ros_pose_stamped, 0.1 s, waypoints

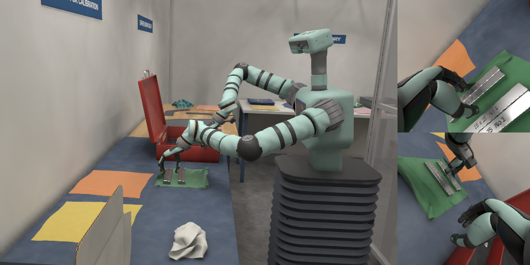R 486 -56 99, -8 -2 -100, 96 27 -8, 24, tips 13 21 104, 18 58 105, 3 58 105. L 638 114 35, 0 0 -100, -99 -10 0, 38, tips 13 -14 105, 17 -65 105, 4 -65 106. Base. Camera 458 1514 528, 5 -97 -23, -100 -6 4
right_pose: {position: {x: 0.4865, y: -0.0565, z: 0.0990}, orientation: {x: -0.605, y: -0.795, z: 0.031, w: 0.026}}
right_gripper: {position: 0.0240}
right_thumb: {thumb_x: 0.0127, thumb_y: 0.0209, thumb_z: 0.1043}
right_index: {index_x: 0.0178, index_y: 0.0575, index_z: 0.1052}
right_middle: {middle_x: 0.0035, middle_y: 0.0575, middle_z: 0.1052}
left_pose: {position: {x: 0.6378, y: 0.1136, z: 0.0346}, orientation: {x: 0.742, y: -0.670, z: 0.000, w: 0.001}}
left_gripper: {position: 0.0385}
left_thumb: {thumb_x: 0.0127, thumb_y: -0.0140, thumb_z: 0.1049}
left_index: {index_x: 0.0174, index_y: -0.0650, index_z: 0.1054}
left_middle: {middle_x: 0.0038, middle_y: -0.0652, middle_z: 0.1057}
base: {forward: 0.0000, left: 0.0000, turn_left: 0.000}

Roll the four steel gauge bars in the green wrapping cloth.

right_pose: {position: {x: 0.4866, y: -0.0560, z: 0.0990}, orientation: {x: -0.605, y: -0.796, z: 0.026, w: 0.023}}
right_gripper: {position: 0.0237}
right_thumb: {thumb_x: 0.0129, thumb_y: 0.0212, thumb_z: 0.1045}
right_index: {index_x: 0.0177, index_y: 0.0570, index_z: 0.1052}
right_middle: {middle_x: 0.0035, middle_y: 0.0573, middle_z: 0.1054}
left_pose: {position: {x: 0.6378, y: 0.1136, z: 0.0346}, orientation: {x: 0.742, y: -0.670, z: 0.001, w: 0.001}}
left_gripper: {position: 0.0391}
left_thumb: {thumb_x: 0.0128, thumb_y: -0.0146, thumb_z: 0.1049}
left_index: {index_x: 0.0174, index_y: -0.0649, index_z: 0.1054}
left_middle: {middle_x: 0.0037, middle_y: -0.0659, middle_z: 0.1048}
base: {forward: -0.0002, left: -0.0001, turn_left: 0.000}
